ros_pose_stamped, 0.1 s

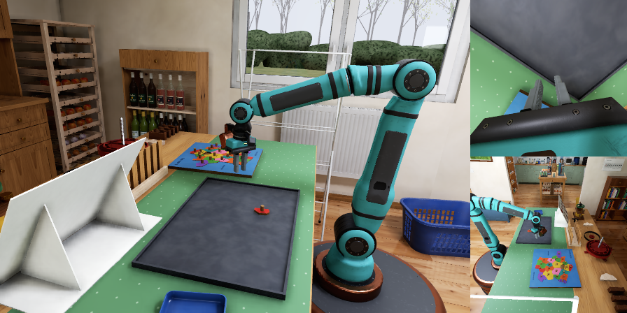R 516 -15 83, 1 -1 -100, 69 73 0, 24. Camera 349 1089 527, 16 -93 -33, -98 -18 4
pose: {position: {x: 0.5164, y: -0.0151, z: 0.0834}, orientation: {x: 0.370, y: 0.929, z: -0.001, w: 0.005}}
gripper: {position: 0.0243}

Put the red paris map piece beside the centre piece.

pose: {position: {x: 0.4847, y: 0.0406, z: 0.0834}, orientation: {x: 0.426, y: 0.905, z: 0.000, w: 0.001}}
